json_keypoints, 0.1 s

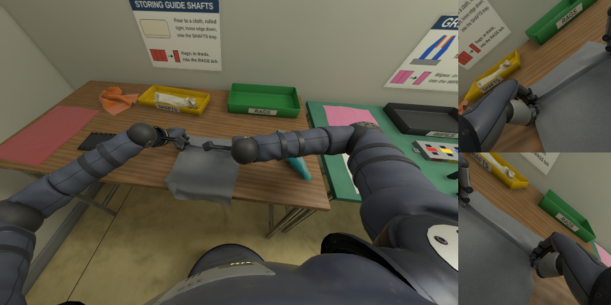R 483 -116 865, 10 4 -99, 95 -30 8, 0, tips 17 49 120, 19 60 126, 4 53 123, -13 51 122, -28 54 109. L 567 84 865, 4 -10 -99, -90 42 -7, 0, tips 18 -49 120, 22 -60 126, 5 -53 123, -13 -52 121, -27 -54 109. Base. Head -12 52. Camera 123 -15 1360, 60 -13 -79, -21 -98 0
{"right": {"points": [470.9, -120.9, 983.8, 473.3, -112.6, 863.7, 492.2, -118.7, 865.4], "thumb": [16.8, 49.1, 120.3], "index": [19.0, 59.9, 125.9], "middle": [3.6, 52.6, 123.4], "ring": [-12.9, 51.4, 121.8], "little": [-27.9, 53.5, 109.0]}, "left": {"points": [562.8, 95.6, 984.2, 558.0, 87.9, 864.2, 576.1, 79.4, 865.6], "thumb": [18.2, -48.8, 120.1], "index": [22.2, -59.9, 126.2], "middle": [4.6, -52.7, 123.4], "ring": [-12.9, -51.7, 121.4], "little": [-27.3, -53.6, 109.4]}, "base": [0.0, 0.0, 0.000], "head": [-0.209, 0.906]}

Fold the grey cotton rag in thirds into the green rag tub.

{"right": {"points": [470.9, -121.8, 993.0, 473.1, -113.7, 872.9, 492.1, -119.8, 874.5], "thumb": [18.6, 67.3, 110.5], "index": [19.4, 39.5, 117.8], "middle": [4.3, 48.4, 121.6], "ring": [-12.9, 51.0, 121.8], "little": [-27.8, 53.1, 109.0]}, "left": {"points": [562.8, 95.0, 994.1, 558.1, 87.3, 874.0, 576.1, 78.9, 875.5], "thumb": [19.1, -67.3, 110.0], "index": [20.0, -39.8, 117.9], "middle": [4.9, -47.8, 120.9], "ring": [-12.9, -51.6, 121.4], "little": [-27.3, -53.1, 109.4]}, "head": [-0.207, 0.904]}
